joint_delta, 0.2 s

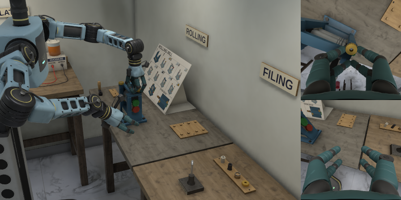R joints 24 82 -56 130 28 -28 135, 461 -218 977, 66 38 -64, 50 -87 0, 47, tips 19 -31 131, 19 32 131, -19 31 131, -19 -31 131. L joints 75 27 -82 84 -103 89 3, 518 98 986, 1 0 -100, 61 -80 1, 21, tips 19 19 131, 19 -18 130, -19 -6 126, -19 6 126. Torso joints 790. Base. Camera 386 -1447 1681, 12 89 -44, 99 -13 0

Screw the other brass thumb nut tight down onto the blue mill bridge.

R500500500501499499501499t500500500i500500500m500500500r500500500 L513527479522518491110486t500483494i500525488m500510494r500490494 B500500500
